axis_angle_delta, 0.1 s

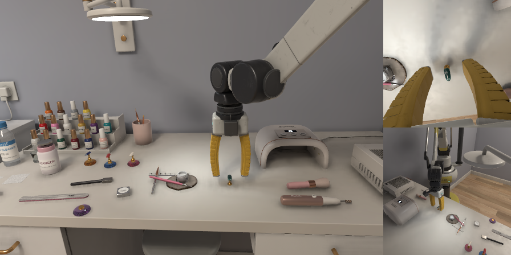R 633 -125 32, 0 0 -100, -70 -72 1, 56. Camera 210 339 379, 74 -59 -32, -64 -77 -5

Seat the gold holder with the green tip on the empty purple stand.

position: 0.1 0.1 -0.6; gripper: 2.2
